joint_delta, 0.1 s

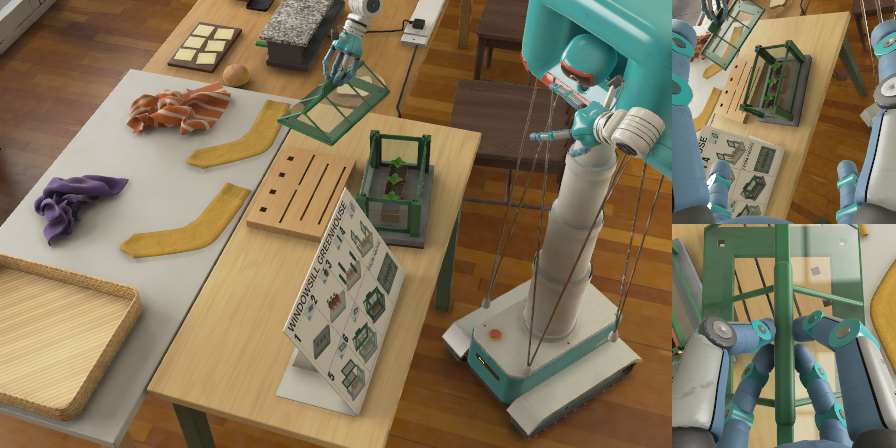R joints 4 86 -29 97 101 -24 110, 454 -517 269, 63 25 -73, -22 -85 -48, 14, tips 0 -13 122, 14 0 122, 0 14 123, -14 0 123. L joints 39 67 -21 129 -56 64 -119, 314 145 518, -11 -85 -51, -99 5 13, 126, tips 0 73 123, 73 0 123, 0 -73 123, -73 0 123. Torso joints 664. Base. Camera 1328 973 1564, -34 -59 -73, -85 53 -3

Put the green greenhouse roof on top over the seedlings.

R524519485574450492554487t500522486i470501478m498468476r532501477 L500500500501500500500500 B500500500
